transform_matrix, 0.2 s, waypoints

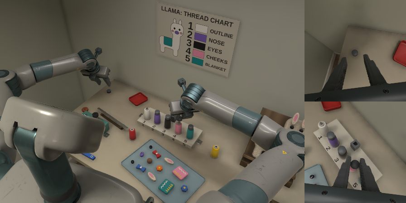R 683 -92 119, 44 25 -86, 50 -87 0, 23. L 829 354 97, 50 4 -87, 9 -100 0, 44. Base. Camera -134 -248 921, 71 25 -65, 32 -95 -1
right matrix: 0.750 0.497 0.436 0.683 0.430 -0.868 0.249 -0.092 0.502 0.000 -0.865 0.119; gripper: 0.023
left matrix: 0.863 0.091 0.497 0.829 0.080 -0.996 0.043 0.354 0.499 0.003 -0.866 0.097; gripper: 0.044
base: 0.000 0.000 0.000

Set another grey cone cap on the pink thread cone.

right matrix: 0.750 0.497 0.435 0.681 0.430 -0.867 0.249 -0.092 0.502 0.000 -0.865 0.105; gripper: 0.013
